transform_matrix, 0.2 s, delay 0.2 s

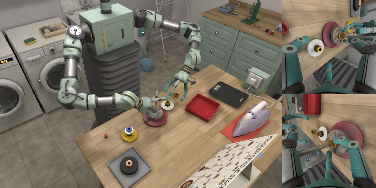R 501 -4 95, 6 74 -67, -27 -64 -72, 84, tips 0 -93 142, 18 11 147, -31 18 147. L 492 138 120, 11 -69 -72, 33 -66 68, 110, tips 0 63 147, 54 -32 147, -55 -32 147. Base. Camera 1085 -546 941, -59 44 -68, 60 80 0
right matrix: 0.962 -0.266 0.058 0.501 -0.221 -0.638 0.738 -0.004 -0.160 -0.723 -0.672 0.095; gripper: 0.084; thumb: 0.000 -0.093 0.142; index: 0.018 0.011 0.147; middle: -0.031 0.018 0.147
left matrix: 0.938 0.328 0.114 0.492 0.313 -0.657 -0.686 0.138 -0.150 0.679 -0.718 0.120; gripper: 0.110; thumb: 0.000 0.063 0.147; index: 0.054 -0.032 0.147; middle: -0.055 -0.032 0.147
base: 0.000 0.000 0.000

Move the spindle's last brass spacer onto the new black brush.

right matrix: 0.962 -0.266 0.060 0.502 -0.222 -0.637 0.739 0.007 -0.158 -0.724 -0.671 0.086; gripper: 0.083; middle: -0.030 0.018 0.147
left matrix: 0.979 0.190 0.073 0.496 0.177 -0.617 -0.767 0.139 -0.100 0.764 -0.638 0.126
